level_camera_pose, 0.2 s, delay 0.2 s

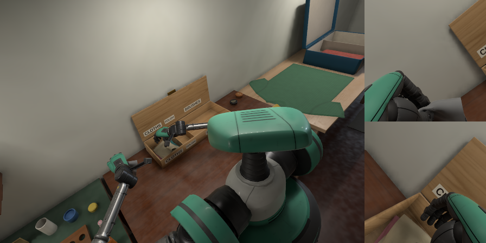R -245 794 746, -23 96 13, -84 -27 47, 39, tips 15 20 124, 21 74 125, 4 74 125, -13 74 122, -27 77 109. L -386 685 530, -27 89 38, 52 47 -72, 0, tips 14 -38 125, 18 -54 126, 3 -52 126, -12 -47 121, -27 -88 110. Base. Camera 1692, -10 65 75, 99 15 0
R439698437477596513416473547039t500500500i500500500m500500500r500500500l500500500 L403671382473589538552547428000t500500500i500500500m500500500r500500500l500500500 B500500500

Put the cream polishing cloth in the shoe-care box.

R438705435472595512413470539039 L404671382473589538552546428000t504475489i501516494m501506497r500500501l500499500
